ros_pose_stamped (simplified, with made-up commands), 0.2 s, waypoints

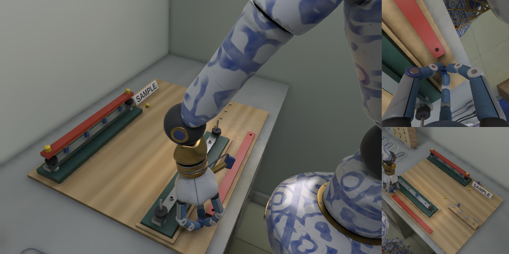R 351 140 35, -23 0 -97, -50 86 11, 14, tips 0 -16 146, 10 6 144, -14 9 145. Base. Camera 246 485 564, 32 -73 -61, -89 -44 6
pose: {position: {x: 0.3506, y: 0.1404, z: 0.0349}, orientation: {x: 0.264, y: -0.958, z: -0.029, w: 0.109}}
gripper: {position: 0.0137}
thumb: {thumb_x: 0.0000, thumb_y: -0.0158, thumb_z: 0.1463}
index: {index_x: 0.0104, index_y: 0.0060, index_z: 0.1442}
middle: {middle_x: -0.0140, middle_y: 0.0092, middle_z: 0.1455}
base: {forward: 0.0000, left: 0.0000, turn_left: 0.000}

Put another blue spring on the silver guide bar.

pose: {position: {x: 0.3524, y: 0.1413, z: 0.0328}, orientation: {x: 0.259, y: -0.966, z: -0.002, w: 0.003}}
gripper: {position: 0.0204}
thumb: {thumb_x: 0.0000, thumb_y: -0.0186, thumb_z: 0.1464}
index: {index_x: 0.0151, index_y: 0.0086, index_z: 0.1457}
middle: {middle_x: -0.0159, middle_y: 0.0101, middle_z: 0.1458}
